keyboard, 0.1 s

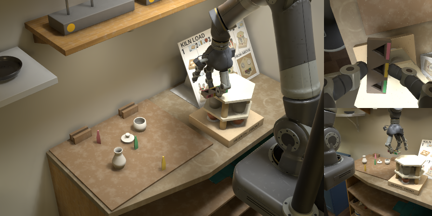R 201 922 1338, -1 100 0, -45 -1 89, 29, tips 0 -28 176, 30 96 176, 0 25 178, -30 95 176. Base. Camera 1163, 0 60 80, 100 -1 0

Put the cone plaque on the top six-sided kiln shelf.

> d20 r9 w11 q3 x14
